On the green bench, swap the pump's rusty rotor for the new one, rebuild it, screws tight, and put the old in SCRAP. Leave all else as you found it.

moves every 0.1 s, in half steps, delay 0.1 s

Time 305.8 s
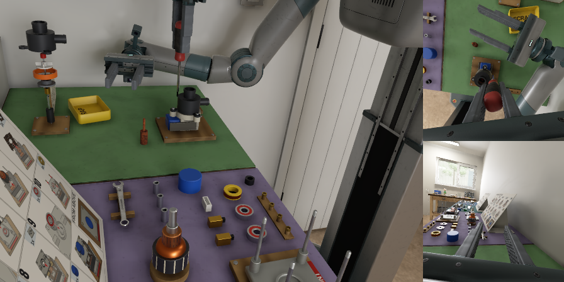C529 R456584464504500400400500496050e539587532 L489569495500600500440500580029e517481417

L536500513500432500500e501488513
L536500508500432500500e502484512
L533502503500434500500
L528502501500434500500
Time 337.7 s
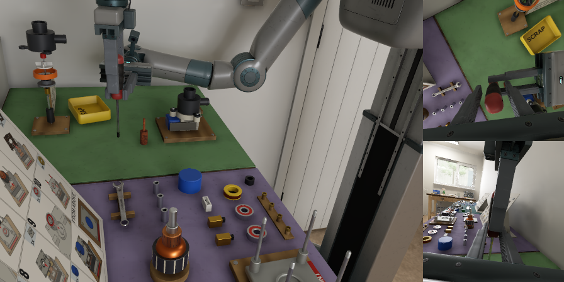C529 R456584448504500400400500496026e539588523 L456581451502600500497500600056e518496396

L504482500
L503462499
L503434499499500502500e501462498
L503410497e502446496
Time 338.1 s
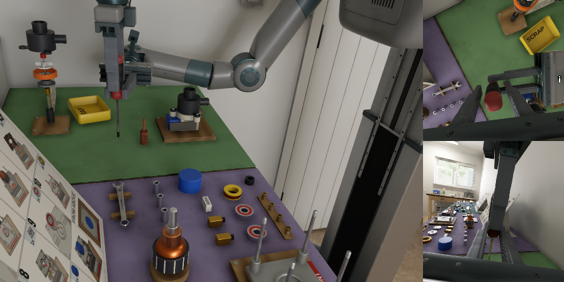C529 R456584448503500400400500497026e539588523 L456579451502600500497500600056e518494396

L503394497501500503500e503438493
L509396493501498503524e505440487
L524416480501496503500e513448464
L544442462499492502500
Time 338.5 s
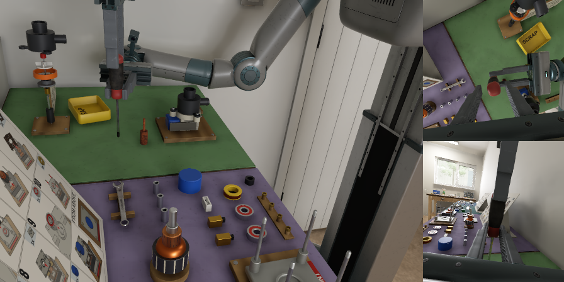C529 R456584448504500400400500496026e539587523 L456565450501600500496500600067e519485394

L568474437500486500500
R503498497 L585498421500482500500
L597514408501480498500
R503498497 L602520406501480498500e553496379
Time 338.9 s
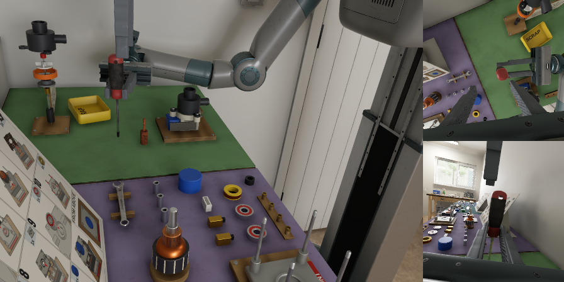C529 R456584448504500400400500496026e539587523 L464559443500600500490500600080e523479382

L605524405501480498500e558496383
L604524407501480498500
L597524413501480498500
L587520422501482498500
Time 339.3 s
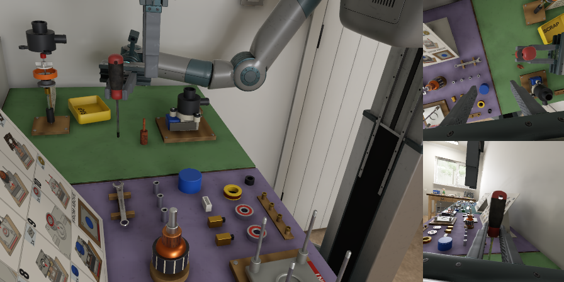C529 R456584448504500400400500496026e539587522 L479562428499600500480500598080e532478363

L569516438499486497500
L552512454498490499500
L532506475
hold
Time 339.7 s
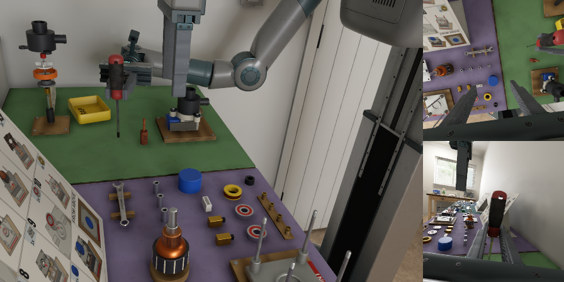C529 R456584448503500400400500497026e539587523 L491565417500600500471500596080e540479350

hold
hold
hold
hold
hold
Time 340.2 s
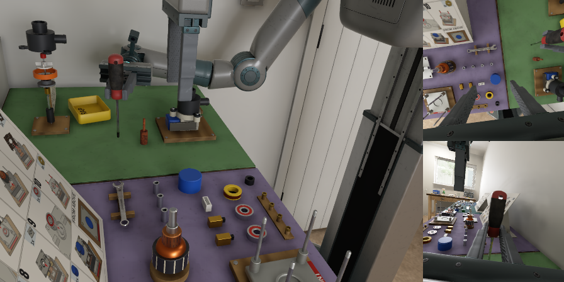C529 R456584448503500400400500497026e539587522 L492566415500600500470500595080e541479348

hold
L501498503
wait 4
L504498502
R503498503 L503498503 B501501500
R503498508 L503498508 B501503500
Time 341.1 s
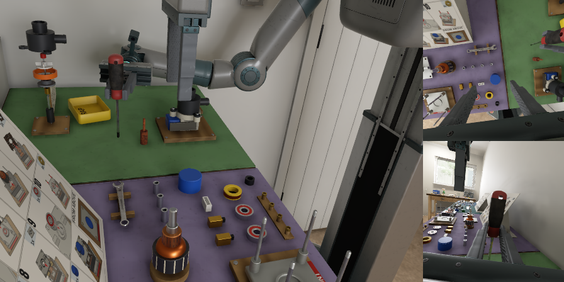C529 R456584448503500400400500497026e539587522 L492566416500600500470500595080e541479349

R504498512 L504498512 B502505500
R502496516 L503500514 B502507500
R503496519 L505498519 B503508500
R503498523 L503498523 B503509500
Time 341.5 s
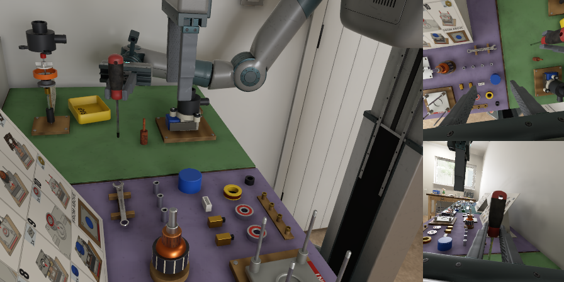C529 R456584447503500400400500497026e539587522 L492566415500600500470500595080e540479348

R504498528 L504498528e485496520 B504510500
R503498534 L504498532 B505512501
R504496536 L504498536 B505513501
R504498536 L504498536 B505514500
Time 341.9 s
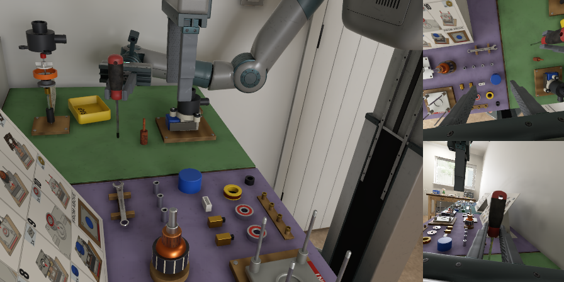C529 R456584447503500400400500497026e539587519 L492566415500600500470500595080e538478346

R505498539 L505498539 B505514500
R506496542 L506498544 B506515500
R505498545 L505498545 B506516500
R503498545 L503500545 B506517500
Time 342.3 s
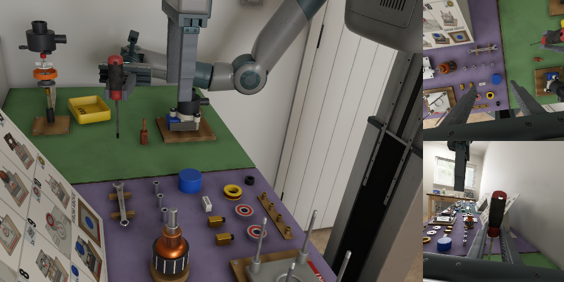C529 R456584447504500400400500496026e539588517 L492566414500600500470500595080e535478344

R503498545 L503498545 B506517501
R506496544 L506498544 B506516501
R505496545 L505498545 B506516500
R505496545 L505498545 B506516500
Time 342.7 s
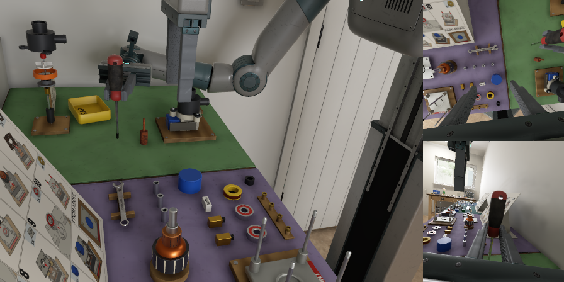C529 R456584446504500400400500496026e539588514 L492566414500600500470500595080e531478341

R505496545 L505498545e481498535 B506516500
R505498541 L505498541 B506515500
R505498539 L505498539 B506514500
R504498536 L506498537 B505513500
